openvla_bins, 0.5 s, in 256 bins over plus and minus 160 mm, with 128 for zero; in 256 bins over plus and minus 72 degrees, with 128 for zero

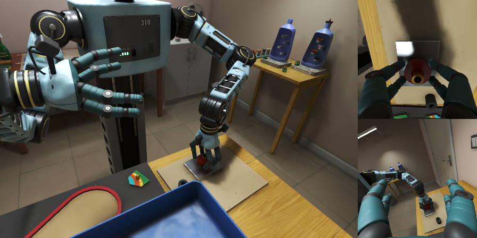R -106 -73 390, 87 -17 46, 41 78 -47, 112, tips 19 -66 131, 19 66 131, -19 66 131, -19 -66 131. L 93 148 747, -5 83 55, 55 49 -68, 47, tips 19 32 131, 19 -31 131, -19 -31 130, -19 31 131. Base. Camera 1381, 5 -83 -55

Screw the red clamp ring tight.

128 128 128 128 128 128 255 128 128 128 128 128 128 128 128 128 128 128 128 129 128 128 133 43 72 108 128 128 128 128 128 128 128 128 128 128 128 128 128 128 128
